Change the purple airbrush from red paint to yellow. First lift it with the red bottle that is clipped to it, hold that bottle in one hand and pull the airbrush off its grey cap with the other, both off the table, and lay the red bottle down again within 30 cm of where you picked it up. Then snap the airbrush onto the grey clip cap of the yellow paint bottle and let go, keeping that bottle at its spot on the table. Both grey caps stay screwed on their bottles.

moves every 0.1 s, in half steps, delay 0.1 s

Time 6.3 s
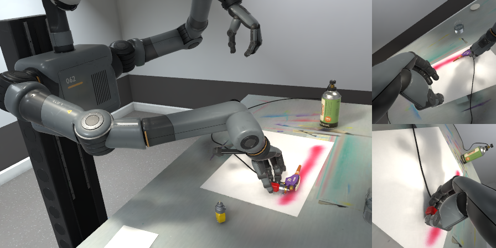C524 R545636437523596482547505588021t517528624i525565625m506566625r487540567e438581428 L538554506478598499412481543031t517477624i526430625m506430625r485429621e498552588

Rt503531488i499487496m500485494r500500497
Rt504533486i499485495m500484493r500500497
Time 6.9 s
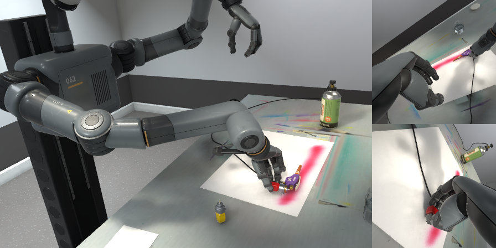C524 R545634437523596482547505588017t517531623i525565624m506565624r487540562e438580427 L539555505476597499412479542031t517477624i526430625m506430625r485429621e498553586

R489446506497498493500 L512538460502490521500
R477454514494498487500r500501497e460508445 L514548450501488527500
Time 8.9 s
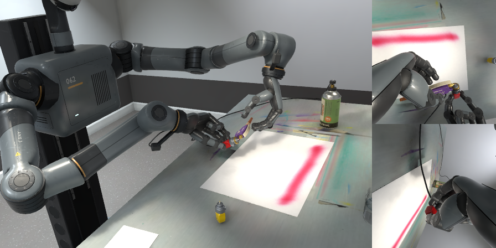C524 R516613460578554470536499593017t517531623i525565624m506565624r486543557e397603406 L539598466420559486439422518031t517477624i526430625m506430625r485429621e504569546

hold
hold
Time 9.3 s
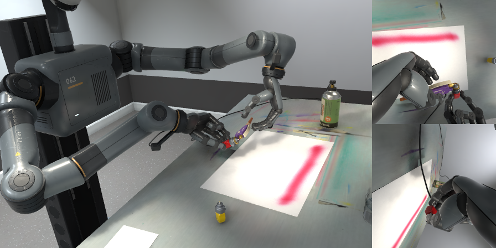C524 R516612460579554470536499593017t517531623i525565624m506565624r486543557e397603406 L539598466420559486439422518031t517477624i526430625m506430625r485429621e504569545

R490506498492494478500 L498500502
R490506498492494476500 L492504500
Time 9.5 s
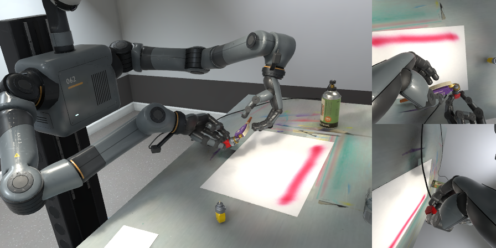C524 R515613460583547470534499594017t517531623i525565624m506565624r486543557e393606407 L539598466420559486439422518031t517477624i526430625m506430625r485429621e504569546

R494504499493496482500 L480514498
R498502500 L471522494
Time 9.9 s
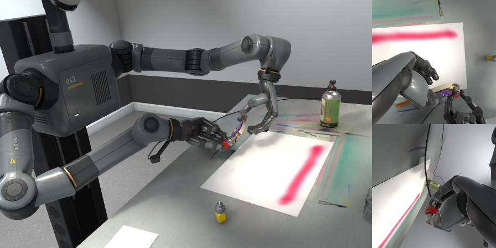C524 R514613459588537470532500595017t517531623i525565624m506565624r486543557e390609408 L534602465420559486439423518031t517477624i526430625m506430625r485429621e504572549

L474516497
L482512498
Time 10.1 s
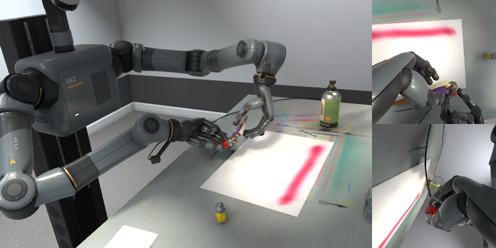C524 R514613459588537470532500595017t517531623i525565624m506565624r486543557e390609408 L531604464421559486439423518031t517477624i526430625m506430625r485429621e504574551

L492506498
hold
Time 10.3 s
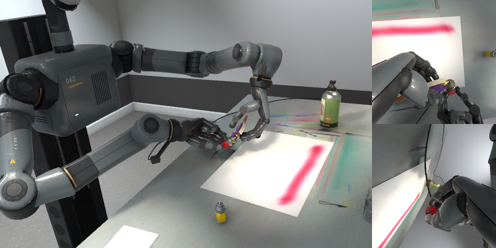C524 R514613459588537470532500595017t517531623i525565624m506565624r486543557e390609408 L530605464421559486439423518031t517477624i526430625m506430625r485429621e504574552

L498500500
hold
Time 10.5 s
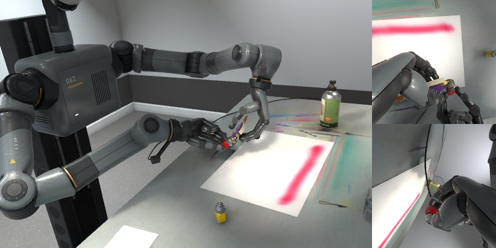C524 R514613459588537470532500595017t517531623i525565624m506565624r486543557e390609408 L530605464420559486439423518031t517477624i526430625m506430625r485429621e504574552

Lt500496500i500503500m500503500r500503500
Lt500494500i500505500m500505500r500505500
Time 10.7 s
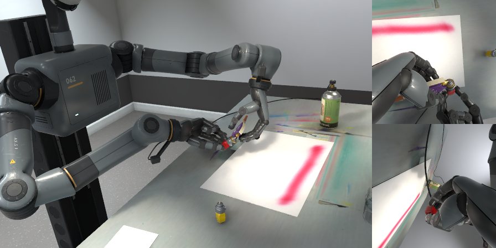C524 R514613459588537470532500595017t517531623i525565624m506565624r486543557e390609408 L529605464420559486439422518030t517477624i526430625m506430625r485429621e504575552

Li500505500m500505500r500505500
Lt500495500i500505500m500505500r500505500
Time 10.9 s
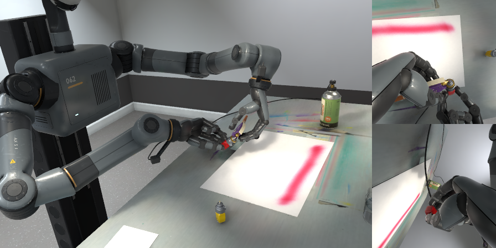C524 R514613459588537470532500595017t517531623i525565624m506565624r486543557e390609408 L529605464420559486439422518023t517473624i525434625m506434625r486433621e504575552

Lt500496500i500505500m500505500r500505500
Lt500496500i500505500m500505500r500505500
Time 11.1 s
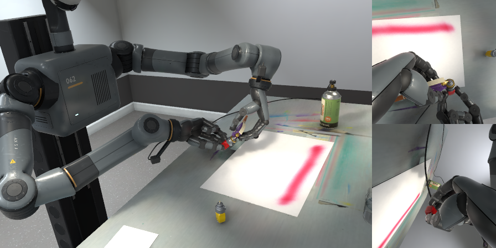C524 R514613459588537470532500595017t517531623i525565624m506565624r486543557e390609408 L529605464420559486439422518017t517470624i525436625m506436625r486435621e504575552

Lt500495500i499505500m500503500r500505500
Lt500500499i499506500m500499500r500505500
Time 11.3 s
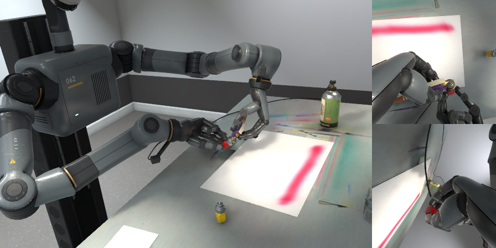C524 R514613459588537470532500595017t517531623i525565624m506565624r486543557e390609408 L529605464420559486439423518013t517469624i525439625m506439625r486439621e504574552

Lt501493498i500504499m500503499r501506500
Lt502480493i499510496m500507497r500505499
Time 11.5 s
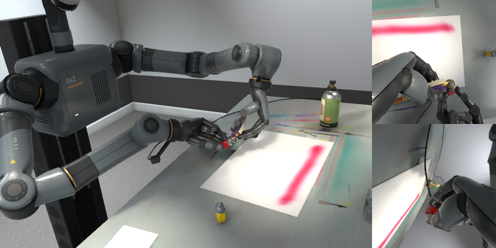C524 R514613459588537470532500595017t517531623i525565624m506565624r486543557e390609408 L529605464420559486439423518013t517469624i525441626m506438625r486441621e504574552

Lt504469487i499516493m500510496r500505498
Lt504467485i499517492m500509496r500506498
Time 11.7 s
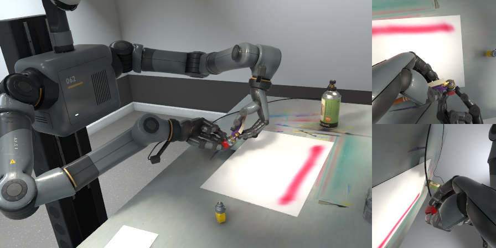C524 R514613459588537470532500595017t517531623i525565624m506564624r486543557e390609408 L529605464420559486439423518010t517467623i525441625m506440624r487443622e504575552

Li499518492m500510496r500505498
L502498500
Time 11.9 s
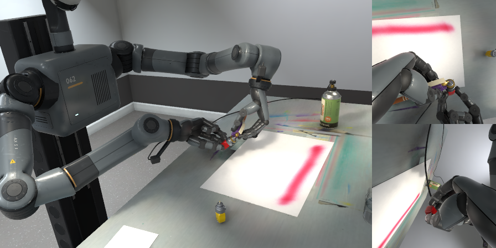C524 R514613459588537470532500595017t517531623i525565624m506564624r486543557e390609408 L529605464420559486439423518009t517466623i525441625m506440624r487443621e504575552

L502496500
L506494499
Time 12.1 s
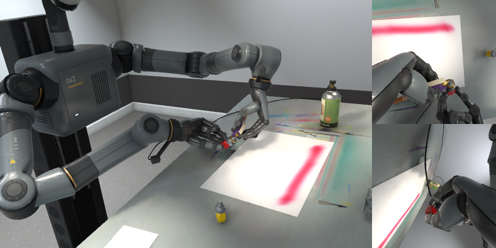C524 R514613459588537470532500595017t517531623i525565624m506564624r486543557e390609408 L529605464420559486439423518009t517466623i525441625m506440625r487443621e504574551

R498500500t505531487i499483494m500485494 L511488496
L520482494
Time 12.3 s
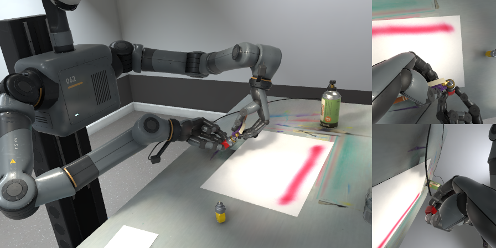C524 R514613459588537470532499595017t517531623i525566624m506565624r486543557e390609408 L530605464420559486440422518009t517466623i525441625m506440625r487443621e504574550

R496500501 L524478492
R493496503 L518482491
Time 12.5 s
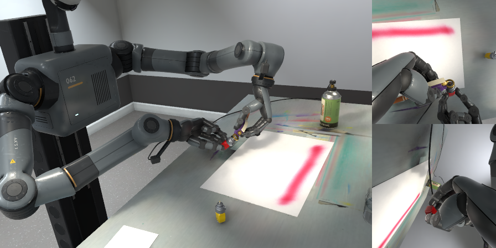C524 R514613459588537470532500595017t517531623i525565624m506564624r486543557e390609408 L533602463420559486439422518009t517466623i525441625m506440625r487443621e504572548

R485492505 L515488495500498498500
R465486512 L514500501498496491500
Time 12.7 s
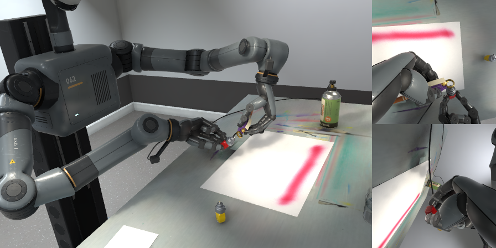C524 R513613460588537470532500595017t517531623i525565624m506564624r486543557e389609408 L534601462420559486439422518009t517466623i525441625m506440625r487443621e504570546

R452480515502500502500 L515512505495496483500
R455478514504502509500 L518520510494492476500
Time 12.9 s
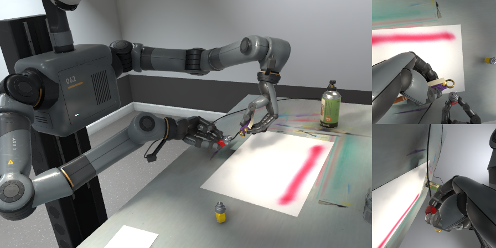C524 R509611461588537470532500595017t517531623i525565624m506564624r486543557e386609407 L536601462423562484436425518009t517466623i525441625m506440625r487443621e504571548

R468480506507504516500 L520524512495490475500
R489486496510506524500 L517522509496494481500
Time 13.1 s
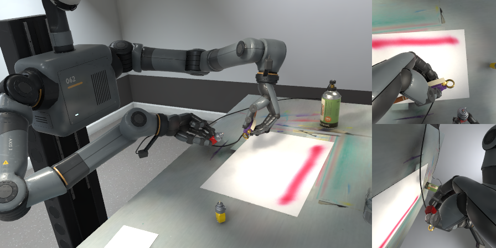C524 R504609462586542470533499594017t518531623i525565624m506564624r486543557e385607405 L539604463430569481428432517009t517466623i525441625m506440625r487443621e504573553

R502494488512508531500 L509514504496496487500
R509496485514508533500 L504506501
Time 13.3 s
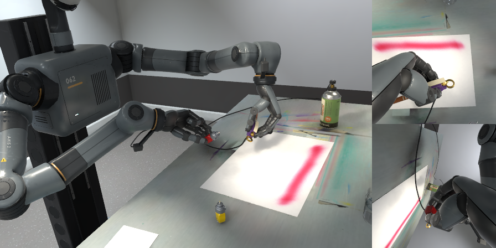C524 R503608462580551470536498593017t518531623i525565624m506564624r486543557e389603403 L541606464435573478424438516009t517466623i525441625m506440625r487443621e504574555

R511496486516508534500
R511496484516508534500 L500500502
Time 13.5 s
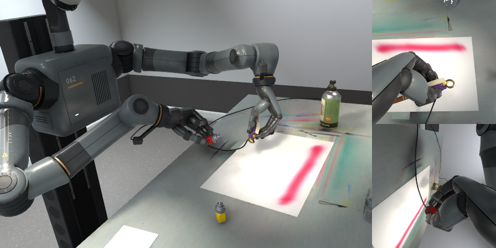C524 R504608460572563471539498592017t518531623i525565624m506564624r486543557e393598401 L541607464437574477423439516009t517466623i525441625m506440625r487443621e504574556

R510504480514508531500
R503520472513510529500
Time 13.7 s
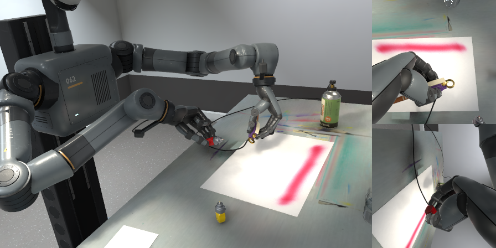C524 R505609458563573473542498591017t518531623i525565624m506564624r486543557e396595400 L541607464437574477423439516009t517466623i525441625m506440625r487443621e504575556

R497542465511510525500
R493562454508510520500
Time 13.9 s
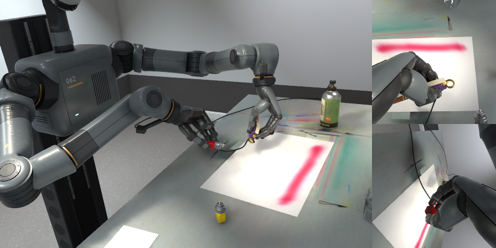C524 R505612455553581474546498589017t518531623i525565624m506564624r486543557e396594400 L541607465437574477423439516009t517466623i525441625m506440625r487443621e504575556

R491574451507510518500
R492572460506508513500
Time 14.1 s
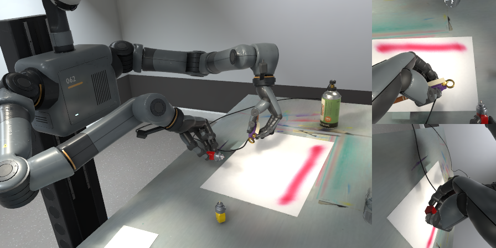C524 R503620449546585475549499587017t518531623i525565624m506564624r486543557e393595400 L541607464437574477423439516009t517466623i525441625m506440625r487443621e504575556

R495562473502504509500
R496546487501502504500
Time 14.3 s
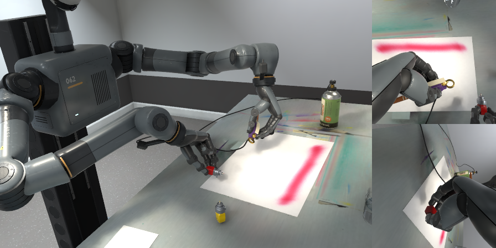C524 R502628445542588475551500586017t518531623i525565624m506564624r486543557e391596400 L541607464437574477423439516009t517466623i525441625m506440625r487443621e504574556

R499534496
R500524500
